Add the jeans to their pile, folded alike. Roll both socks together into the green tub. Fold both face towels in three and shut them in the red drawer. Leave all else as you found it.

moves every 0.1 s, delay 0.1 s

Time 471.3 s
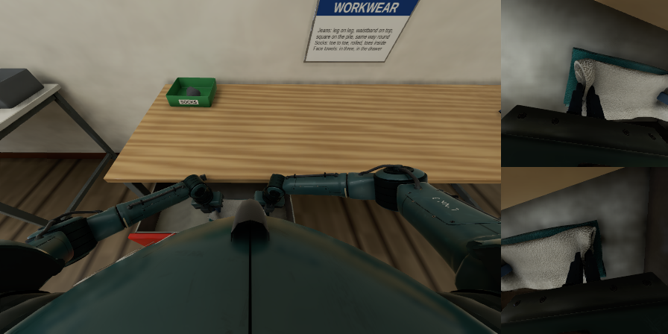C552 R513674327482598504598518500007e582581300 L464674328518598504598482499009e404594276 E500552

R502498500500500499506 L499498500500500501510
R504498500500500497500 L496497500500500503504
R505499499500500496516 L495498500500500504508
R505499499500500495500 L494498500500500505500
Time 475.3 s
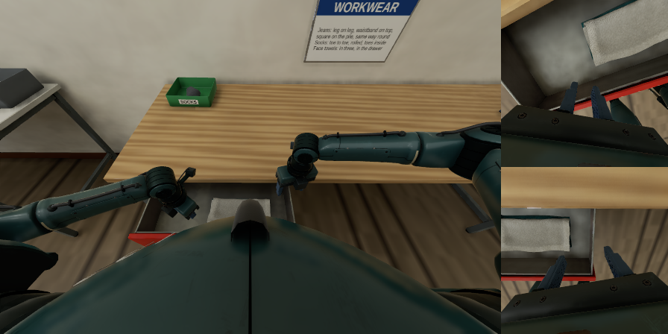C552 R535630326499600502597500525074e604553300 L447641310500600507579504439024e382574270 E500552

R511488499499494499506 L493497485500515501496
R510489499500494499500 L494499485501515501500
R509490500500494500506e507490496 L496501484501515501496
R509491500499494500500 L496502483501515501500
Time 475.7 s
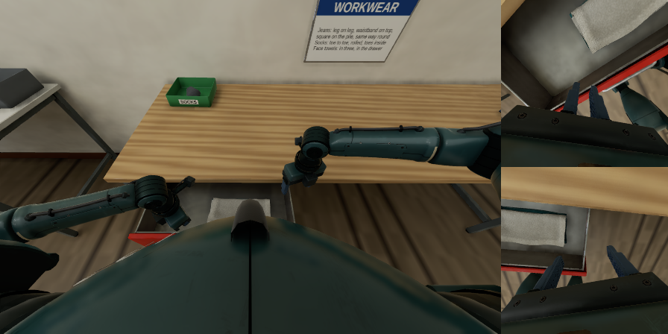C552 R540625326500600502594500534086e608550298 L444640303500600508563506423016e378571266 E500552

R509492499499493500506 L496503483502515502496
R509491499500493500500 L496503483502515502500
R509490499500493500506 L496502483501516502500
R509491499499493499500 L497502484501516501500
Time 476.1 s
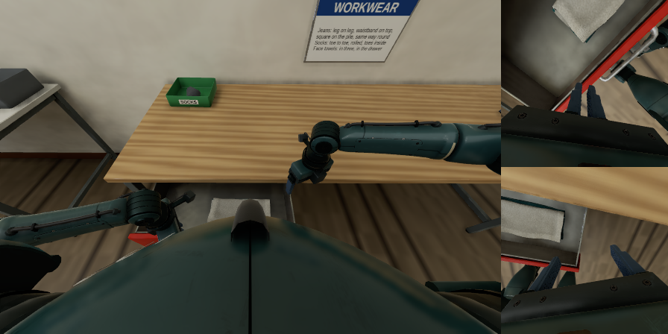C552 R543622326499600501591500542097e610548296 L443642296499600510547509412012e376569263 E500552

R509491500499493499505 L496503483502515501496
R509491500500494500500 L496502483502515502500
R509491499500494500506 L496502483502515502495
R509491499499493500500 L496502484501515502500
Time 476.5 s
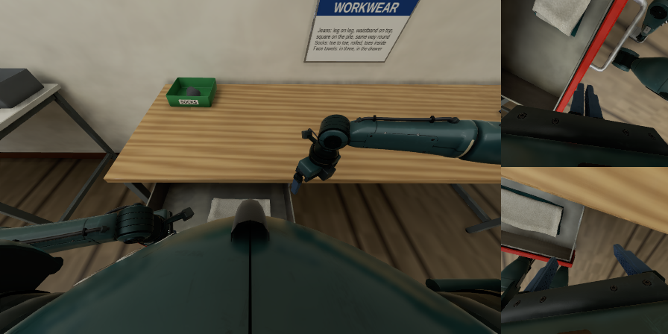C552 R547618326500600501586500550108e613545294 L441642289500599513525512404001e374566259 E500552

R508491500499493500500 L496505484501515501500
R505494500 L498515490504511501500
L500525497506507501500
L501530500507506501500
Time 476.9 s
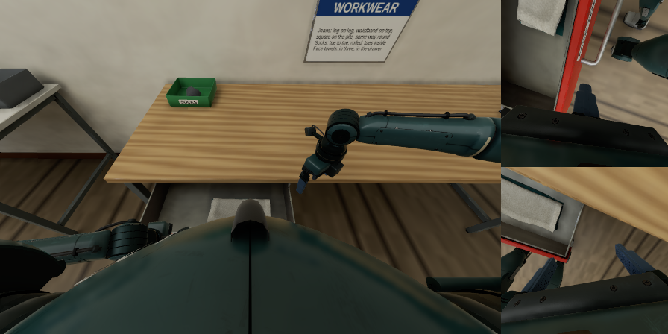C552 R550615325500600500582500557109e615543291 L440647284500599517506517402000e372565256 E500552

L500529500507505501500
L500517499504503501500
L500506500
hold
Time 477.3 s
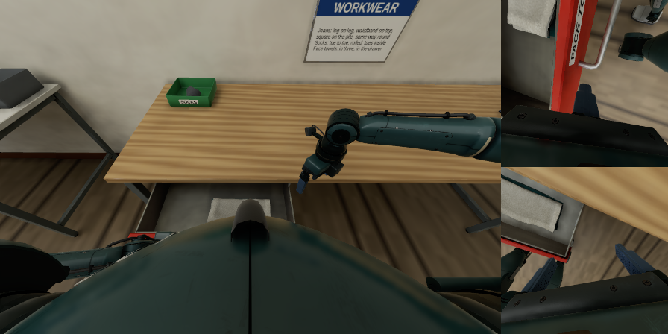C552 R550615325500600500582500557109e615543291 L440656284500597524500524403000e374570255 E500552

hold
L500499505502500500500
L500499511503500500500
L500500513503500500500
